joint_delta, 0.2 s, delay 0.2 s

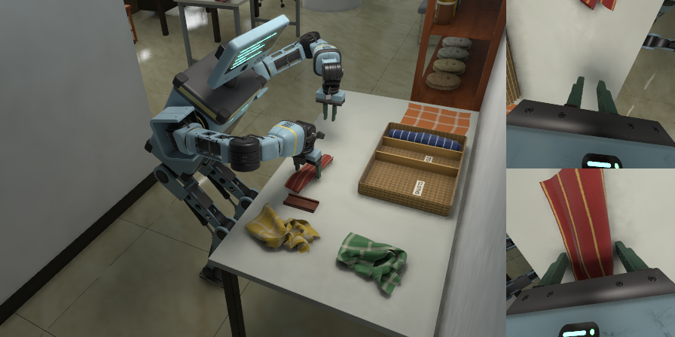R joints 135 20 -106 104 98 -66 1, 483 -15 816, 3 17 -99, 98 -18 0, 88. L joints 150 51 -105 112 107 -89 -31, 477 242 923, 0 0 -100, -100 1 0, 25. Torso joints 299. Base. Camera 960 -1243 1825, -41 69 -60, 88 47 -7

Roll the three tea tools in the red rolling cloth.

R497499503485503496486494 L500500501499501499500500 B500500500
